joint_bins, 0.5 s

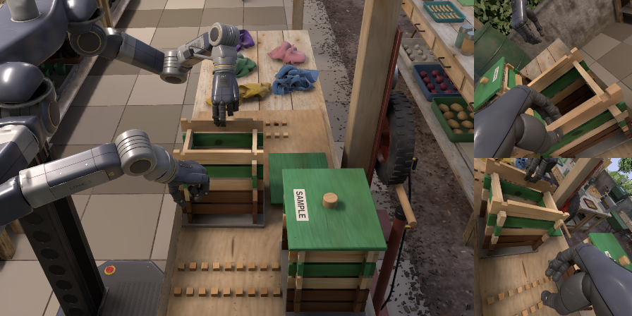R joints 84 89 -84 107 105 -63 -25, 429 -285 297, 0 0 -100, 70 71 0, 21, tips 15 28 125, 24 65 125, 7 65 125, -10 40 66, -21 39 60. L joints 23 59 -46 86 77 -97 -42, 480 48 287, 0 -1 -100, -2 100 -1, 8, tips 15 -35 125, 24 -57 126, 6 -58 125, -10 -43 56, -22 -41 51. Torso joints 722. Base. Camera 597 -1029 1025, -5 77 -63, 100 4 -3

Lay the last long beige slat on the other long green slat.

128 128 128 128 128 128 128 58 128 128 128 128 128 128 128 128 128 128 128 128 128 128 128 128 126 127 128 126 130 126 0 128 134 130 129 125 129 128 126 129 128 128 128 128 128 128 128 128 128 128
